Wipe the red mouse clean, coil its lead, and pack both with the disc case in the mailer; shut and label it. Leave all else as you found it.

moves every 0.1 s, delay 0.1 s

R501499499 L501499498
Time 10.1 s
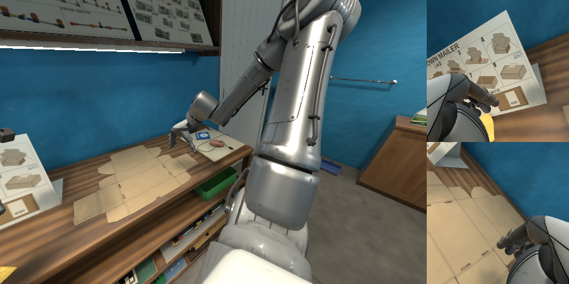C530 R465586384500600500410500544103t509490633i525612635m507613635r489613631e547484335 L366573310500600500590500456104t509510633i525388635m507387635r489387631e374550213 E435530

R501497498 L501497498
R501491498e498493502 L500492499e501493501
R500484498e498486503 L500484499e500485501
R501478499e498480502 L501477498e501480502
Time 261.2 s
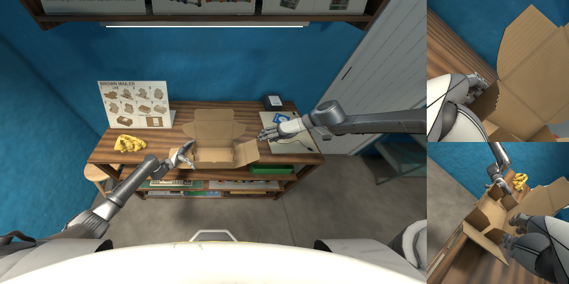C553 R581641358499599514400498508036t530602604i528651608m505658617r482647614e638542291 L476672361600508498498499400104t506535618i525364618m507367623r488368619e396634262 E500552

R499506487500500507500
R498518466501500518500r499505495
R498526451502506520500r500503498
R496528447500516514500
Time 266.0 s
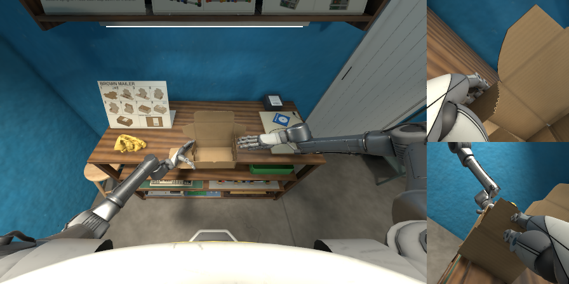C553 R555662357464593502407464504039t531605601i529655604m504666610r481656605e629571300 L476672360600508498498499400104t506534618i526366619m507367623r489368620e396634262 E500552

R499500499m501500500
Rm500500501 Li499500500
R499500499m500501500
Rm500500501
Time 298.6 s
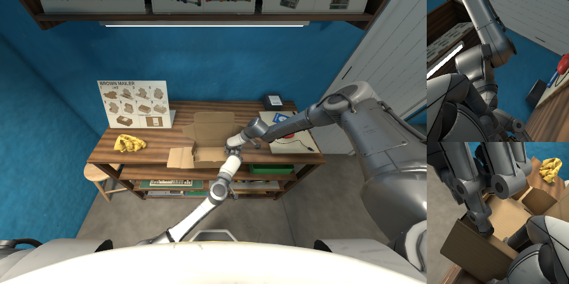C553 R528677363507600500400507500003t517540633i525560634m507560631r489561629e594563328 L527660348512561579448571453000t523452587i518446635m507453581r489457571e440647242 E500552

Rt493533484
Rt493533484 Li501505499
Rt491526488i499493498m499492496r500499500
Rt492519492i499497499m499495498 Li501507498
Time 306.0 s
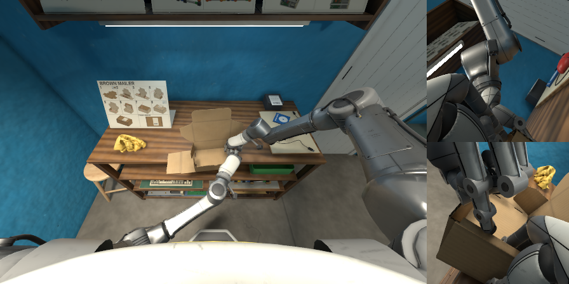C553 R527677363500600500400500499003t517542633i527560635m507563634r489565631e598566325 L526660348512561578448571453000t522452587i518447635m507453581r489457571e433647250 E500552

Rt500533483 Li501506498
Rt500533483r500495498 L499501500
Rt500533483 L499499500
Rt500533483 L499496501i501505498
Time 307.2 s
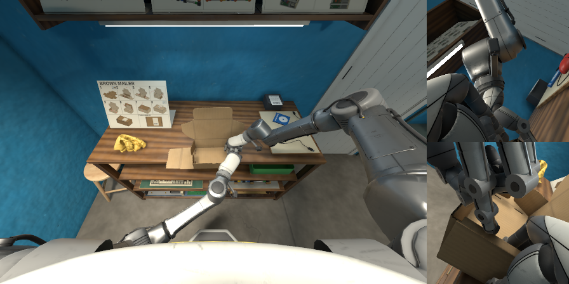C553 R527676363500600500400500508003t517542633i526560635m507563634r489565631e600566324 L526658349512561578447571453000t522453587i519451634m507453580r489457571e434647250 E500552

Rt498533483 L499506499i500498501
Rt498533483 L499506499
Rt498533483 L499508500
Rt498533483 L498508500i500503499
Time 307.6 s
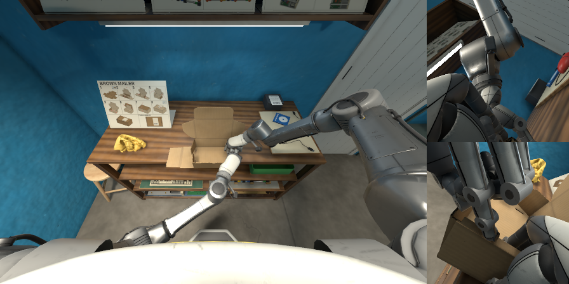C553 R527677363500600500400500509003t517542633i526560635m506563634r489565630e600567324 L526660349512561578448571453000t522452587i518445635m507453581r489457571e434646251 E500552

Rt497532483 L498507500i500504499
Rt497532483
Rt497532483 L498506502
Rt497532483 Li501507498
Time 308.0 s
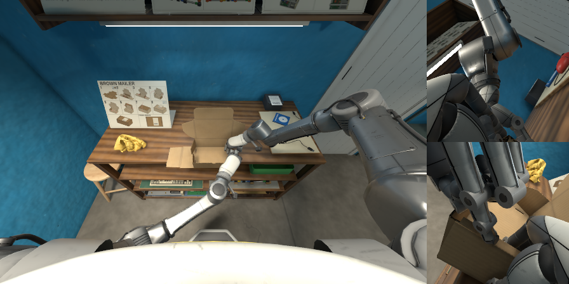C553 R527677363500600500400500509003t517542633i526560635m506563634r489564630e600567324 L526661349512561578448571453000t523452586i518442636m507453580r489457571e433646251 E500552

Rt496530486i496485493m500491496 L497503502i501508498
Rt494522490i497489495m500494497r500497499 L493491498t500501501i501509497
Rt492515494i498492497m500496498r500498499 L486478494500501500500
Rt493511496i499494498m500497499r500499500 L474474488499504499500i501508497
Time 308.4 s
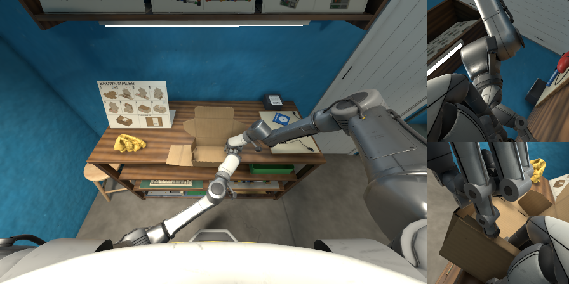C553 R527677363499600500400499509003t517542633i525562635m507563634r489564630e600567323 L524658348512561578447570453000t523452587i519448634m507453580r489457571e433646249 E500552

Rt494509497i499495499 L462478484498507497500i500501500e457496489
Rt495508497i500496499m500498499r500500501 L454484483498509497500i500499501e443491493
Rt495507498 L451487483498509497500i499497501e439486493
Rt496506498i500497499m500499499r500499500 L450489484498509497500e440481489
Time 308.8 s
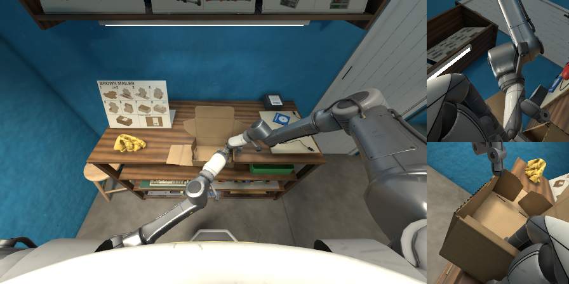C553 R527676363500600500400500509005t517541633i525562635m507563634r489564631e600566324 L509650342523563574444571456000t522453587i519450634m507453580r489457571e416645244 E500552

Rt496506498i499498499r500499500 L449490485498510496500e445478484
Rt496506498m500499500 L447492487498510496500e454479475
R500499499t497506498 L444495490498510496500
Rt497505499 L441497494497510496500
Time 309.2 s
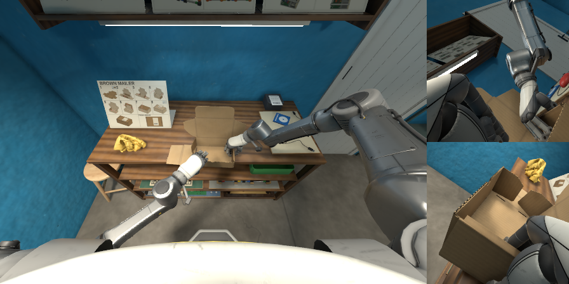C553 R527676363500600500400500509006t517540633i525562635m507563634r489564631e600566323 L488646336536564568442572462000t522453587i519451634m507453580r489457571e393636237 E500552

Rt497505499 L439500495497510497500
Rt497505499 L438501497497510497500
Rt497505498 L442500498498509496500
Rt497505498 L463500499499506497500
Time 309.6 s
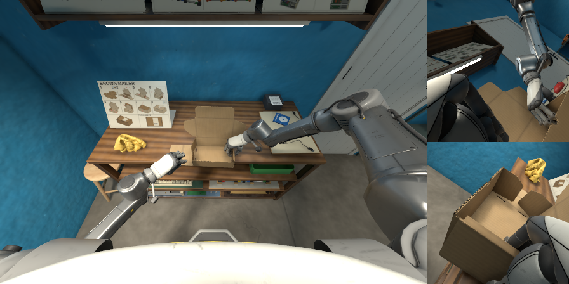C553 R527676363500600500400500509006t517540634i525562635m507563635r489564631e600566324 L462646334549565558440574468000t522453587i519451634m507453580r489457571e386631223 E500552

Rt497505498 L487500499
Rt497505499
Rt497505499
Rt497505499
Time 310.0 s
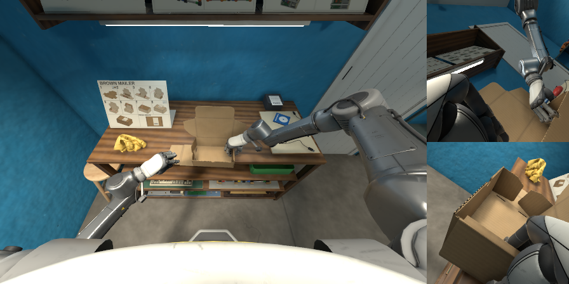C553 R527676363500600500400500509006t517540634i525562635m507563634r489564631e600566323 L456646334552564556441575470000t522453587i519451634m507453580r489457571e383629221 E500552

Rt497505498
Rt497505498 L500500499
R501500499t497505498 L501501499
Rt497505499
R501499499t497505499r500499499
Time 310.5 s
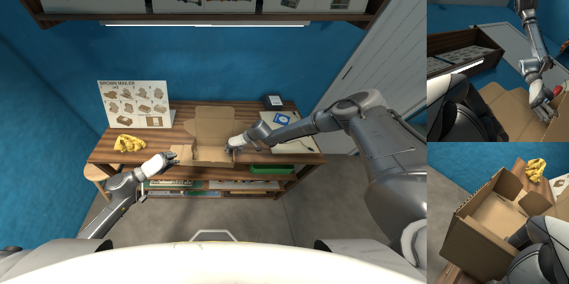C553 R528677363500600500400500509006t517540634i525562635m507563635r489564631e600566323 L457646334552564556441575470000t522453587i519451634m507453580r489457571e383629221 E500552

Rt497505499
Rt497505498
Rt497505498 Lt500499502i499493502
Rt497505498 Lt497504523i497468505m499495512r500500506
Rt497505498 Lt492527542i499439499m498470535r498490528
Rt497505498 Lt487559539i503419482m499434537r496452548
Rt497505498 Lt486582505i506434473m500418519r498410533
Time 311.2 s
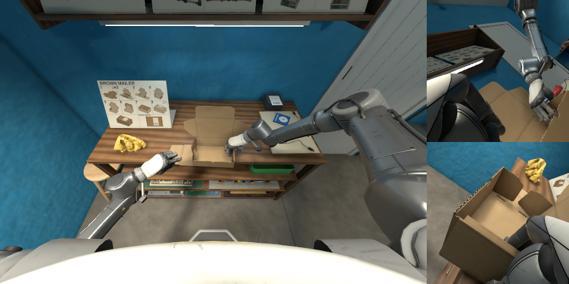C553 R528676363500600500400500509006t517540634i525562635m507563635r489564631e600566323 L457646334552564556441575470007t519457610i516422639m506447596r489456581e383629221 E500552

Rt497505499 Lt491561488i506468480m501439500r498417511
Rt497505499r499500500 Li505488489m502471494r503452491
Rt497505499 Lt499513490m501486494r503483492
Rt497505498 Lr502490494
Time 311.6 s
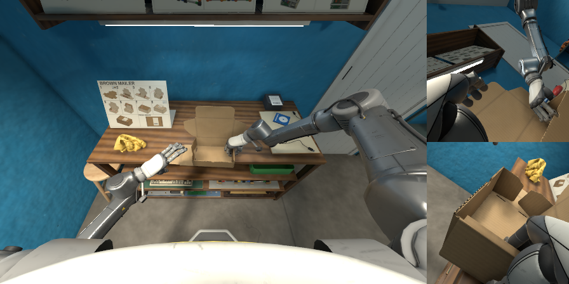C553 R528676363500600500400500509006t517540634i525562635m507563635r489564631e600566323 L457646334552564556441575470104t506536620i523360614m506365616r486366614e383629221 E500552

Rt497505498r501500500 Lt500501498
Rt497505498 L501499500499500500500
Rt497505498 L500503505492500494500
Rt497505498 L499508512484499487500
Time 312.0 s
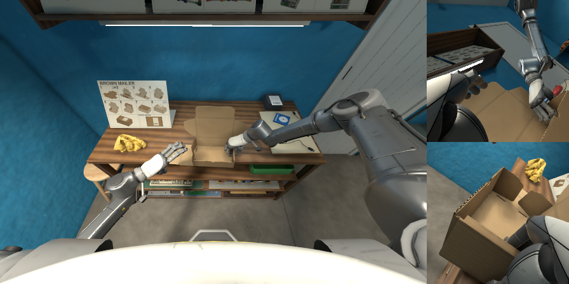C553 R528676363500600500400500509006t517540634i525562635m507563635r489564631e600566323 L457646334552565556441574469104t506539615i525357612m506358612r488357609e383629222 E500552

Rt497505498 L499512517479499482500
Rt497505499 L499512518477499481500
Rt497505499 L499512517477499482500
Rt497505499 L498512517478499482500
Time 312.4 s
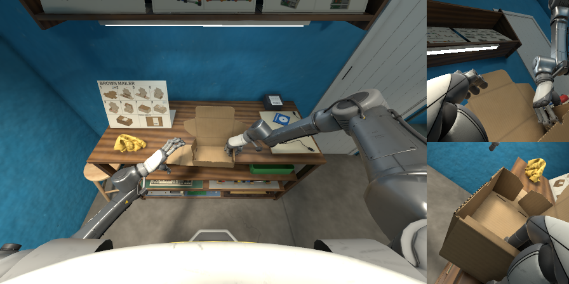C553 R528677363500600500400500509006t517540634i525562635m507563634r489564631e601566323 L457651340567564537459574447104t506539615i525357612m506358612r488356609e382629231 E500552

Rt497505498 L498513517478499482500
Rt497505498 L499514517478499482500
Rt497505498 L500513517478499483500
Rt497505498 L500513516478499483500
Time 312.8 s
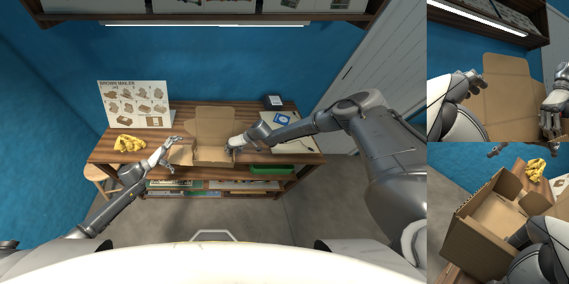C553 R528676363500600500400500509006t517540634i525562635m507563635r489564631e601566323 L457657347583552518478561423104t506539615i525357612m506358612r488356609e383630241 E500552

Rt497505498 L499514516477499482500
Rt497505498 L499515516477499482500
Rt497505499 L500514516478499483500
Rt497505499 L500514516478499483500
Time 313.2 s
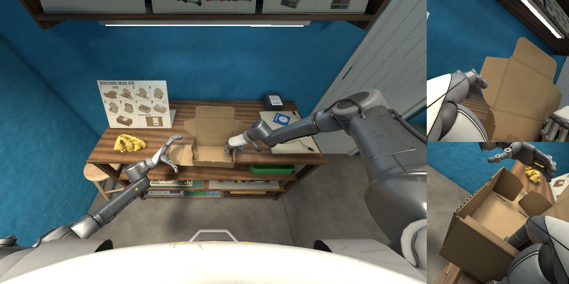C553 R528676363500600500400500509006t517540633i525562635m507563634r489564631e601566323 L457662354595531504492535407104t506539615i525357612m506358612r488356609e385630251 E500552

Rt497506499 L503514514479499483500
Rt497506498m499498499 L507512512480499485500
Rt497505498 L517509508487499491500
Rt497505498i500497499 L527505503495499497500
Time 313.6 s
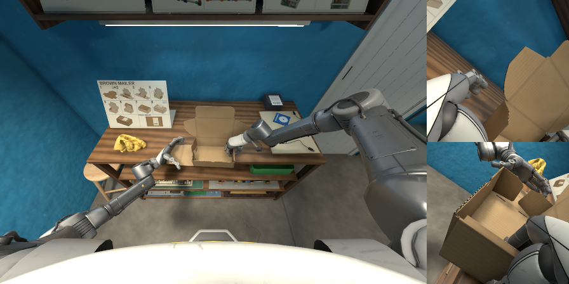C553 R528676363500600500400500509006t517540634i525562635m507563634r489564631e601566323 L459667360600506498498505400104t506539615i525357612m506358612r488356609e390631260 E500552

Rt497505498 L533503499
Rt497505499 L535502499
Rt497505499 L530505499
Rt497506499 L522507499i500502502m500501501r500502502
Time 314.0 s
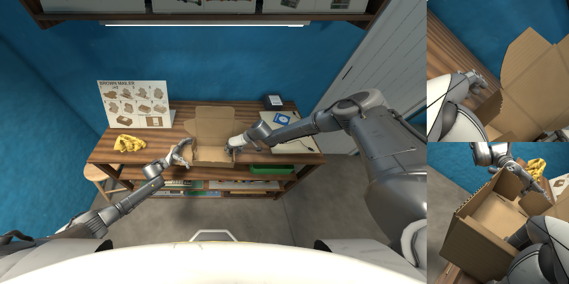C553 R528676363500600500400500509006t517540634i525562635m506563634r489564631e601566323 L471669361600503499499500400104t506539615i525357612m506358612r488356609e397634262 E500552

Rt497506498 L512506499t500496503i500506505m500504505r500506505
Rt497506498i500498500 Lt501493506i500502501m500508508r500509508
Rt497507497 L504503498t500495506i499503502m500501500r500505505
Rt497508497i500499500m500500501 Lt499496502i499504502
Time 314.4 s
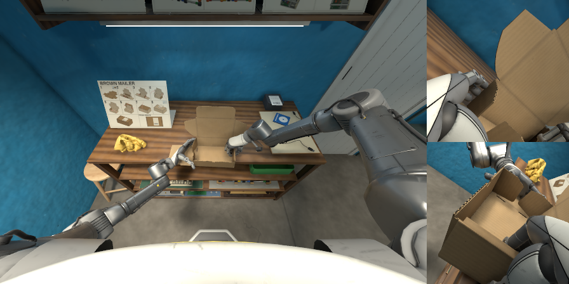C553 R528676363500600500400500509006t516538635i525561635m506562634r489564631e601566324 L476671362600507499499499400104t506538616i526358613m507359615r488362613e399635263 E500552

Rt497508498 Lt499498500i499504503r500502501
Rt497508498 Lt499495501i499509507m500505504
Rt497508498 Lt499494504
Rt497508498 Lt499494504
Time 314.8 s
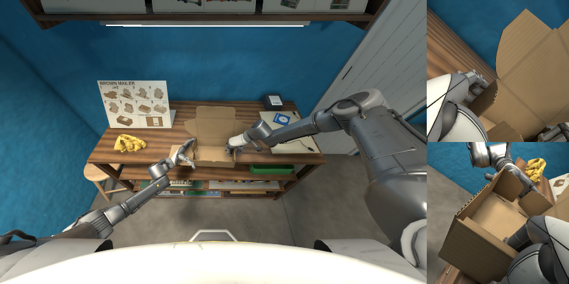C553 R528676363500600500400500509006t516538634i525561635m506562635r489564631e601566324 L477671362600508499499499400104t506537617i526359613m507360614r489363615e399635263 E500552

Rt497508498 Lt499495503i499507505
Rt497508498 Lt499496503
Rt497508498 Lt499495502i500505503m500502501r500502501
Rt497508498 Lt499495502
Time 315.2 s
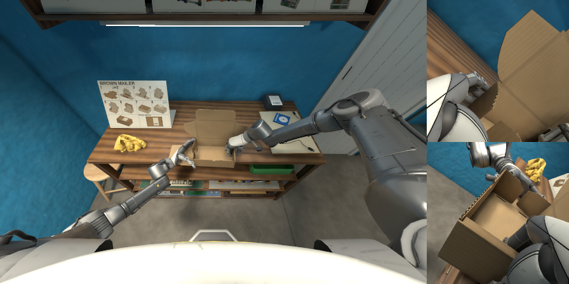C553 R528676363500600500400500509006t516538635i525561635m506562635r489564631e601566324 L476671362600507500500499400104t506535618i525362616m507362617r489364615e399635263 E500552

Rt497508497 Lt499496502
Rt497508497 Lt499496502i500504503
R499500499500500500500t497508497 Lt499497502
Rt497508498 L503502497t499499501i500501501m500501501r500501500
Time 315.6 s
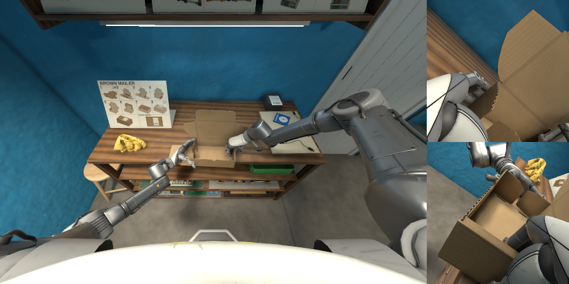C553 R528676363500600500400500509006t517538634i525561635m506562635r489564631e601566324 L476671362600507500500499400104t506534618i525362616m507362616r489364615e399635263 E500552

Rt497508498 L501501497t500501500i500500499m500499500r500499500
Rt497508498 L499500498t500501499i500500499m500499499r500499499
Rt497508498 L498499498t500501499i500499499r500499499
Rt497508498 L498499502501502496500t500501499i500499499m500499498r500499498
Rt497507498 L499499507501504496500t500502498i500497497m500497497r500497497e509499517
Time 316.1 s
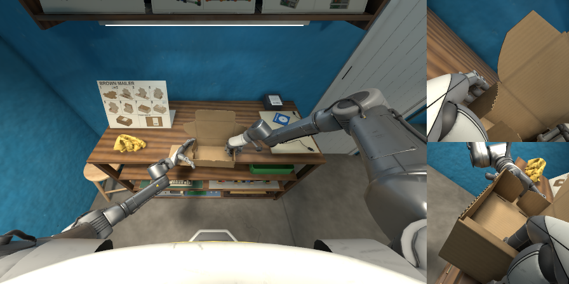C553 R528676363500600500400500509006t517539634i525561635m506562635r489564631e600566323 L476671362600506499499499400104t506536617i525360615m507361615r488363614e398635262 E500552

Rt497507497 L503501509501504497500t500504497m500497497r500496496e512499519
Rt497507497 L508504506501504498500m500498498e514500517
Rt497507498 L508504502t500501499i500501501m500501501r500500501
Rt497508498 Lt500501500i500505505m500505505r500505505
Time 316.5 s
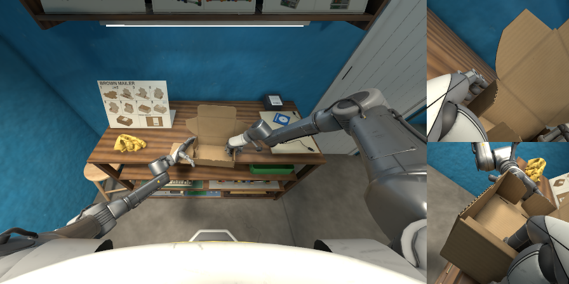C553 R528676363500600500400500509008t516537634i525561635m506562635r489564631e600566324 L477671365600507494494499400104t506540614i525358612m507358612r488359610e400634268 E500552

Rt498509498i500499500 Lt500499500i499500500m500508508r500509508
Rt498509497 Lt500498501i499501500m500500499r500503502
Rt498509497 Lt499495504i499503501m500500498
Rt498510497 Lt499494504m500499497r500499499
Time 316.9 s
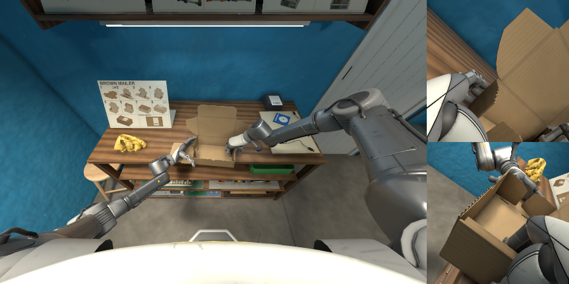C553 R528676363500600500400500509008t516537635i525561635m506562635r489564631e601566324 L477671365600508495495499400104t506539614i525358612m507359615r488363615e400634269 E500552

Rt498509497 Lt499494504i500503502m500501500
Rt498509497 L504501499t499495503m500502501
Rt498509497 Lt499496503i500503503r500501501
Rt498509498 Lt499497502
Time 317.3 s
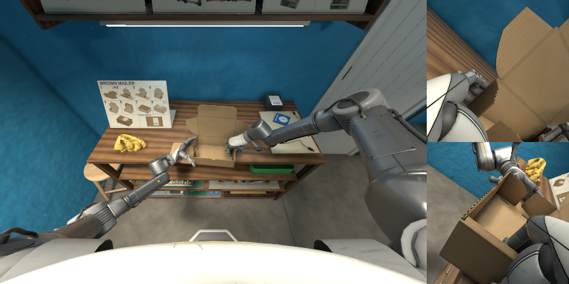C553 R528676363500600500400500509008t516537634i525561635m506562635r489564631e601566324 L478671365600508494494499400104t506538616i525359613m507360614r488362614e400634269 E500552

Rt498510498 Lt499497502m500501501
Rt498510498 Lt499497502r500501501
Rt498510497 Lt499497502
Rt498510497 Lt499497502r500502501
Rt498510497 Lt499497502
Rt498510497 Lt499497502
Rt498510497 L503499498t500499501i500501501r500500501
Rt498510497 L503496498t500501500i500499500m500499500r500499500
Rt498509497 L502493498i500499499m500499499r500499499
Rt498509497 L500492499i500499499r500499498
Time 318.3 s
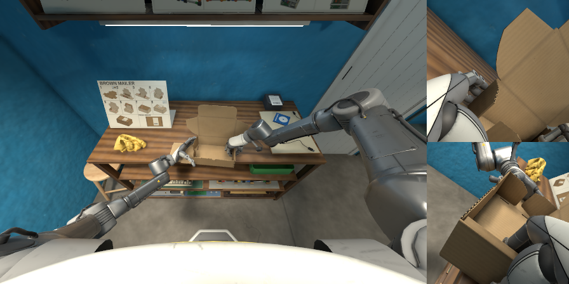C553 R528676363500600500400500509008t516537635i525561635m506562635r489564631e601566323 L477671365600507494494499400104t506539615i524358613m506360614r488362615e400634268 E500552

Rt498509497 L498494504501503497500i500499499m500499499r500499498
Rt498509498 L495496511501505497500t500501499i501503502r501502501
Rt497508498 L501498510501504498500i501507506r501501500
Rt497507498i499497499 L510499504500502500500i500510509
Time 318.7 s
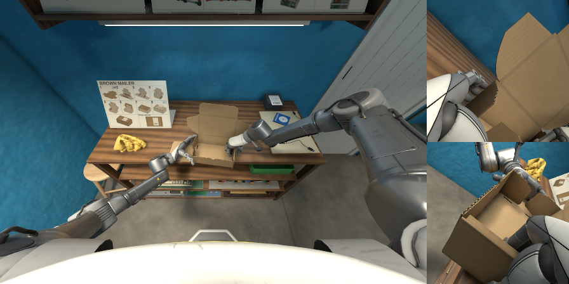C553 R528676363500600500400500509006t517539634i525562636m506562635r489564631e600566323 L477669367599504490490500400104t506539616i524357612m506358613r488361613e401632272 E500552

Rt497507498 L511499499500501500500t500499500i500502501
Rt498509497i500499499 L508499497t499495504i499503501m500502501
Rt498511497 L506500496t500495504
Rt498511497 Lt500495504
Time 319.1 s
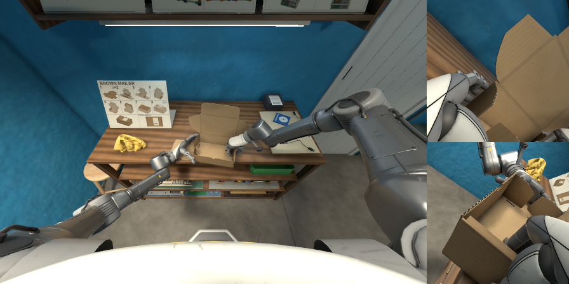C553 R528676362500600500400500509009t516536635i525561635m506562635r489564631e601566323 L478669368599503489489500401104t506539615i525359614m506358613r489362613e402632275 E500552

Rt498511497i500499500 L504500497t500496502
Rt498512497 L504500497
Rt498512497 L504500497
Rt498512497 L504500497
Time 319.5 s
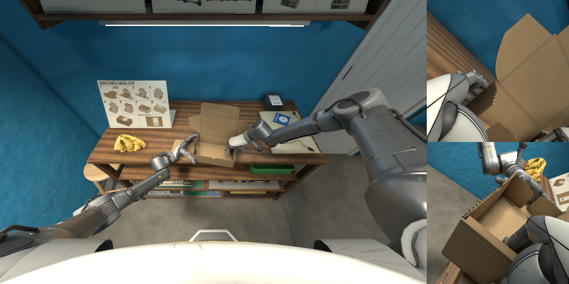C553 R528676362500600500400500509010t516535635i525561635m506562635r489564631e601566323 L479669368599503489489500401104t506538616i525359613m506359613r489362613e402632275 E500552

Rt498512497 L504500494500499500500
Rt498512497 L504501491500497500500
Rt498512497 L504500489500496500500
Rt498512497 L504500489500496500500
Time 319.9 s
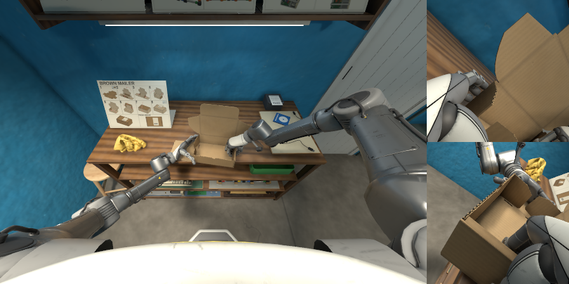C553 R528676362500600500400500509010t516535635i525561635m506562635r489564631e601566323 L478670367599504491491500400104t506537616i525359613m506359613r489362613e402633272 E500552

Rt499513497 L504501489500496499500
Rt499513496 L503501490500496499500t499498502i499505503
Rt499513496 L503501492
Rt499513496 L504503495500499499500t499498502
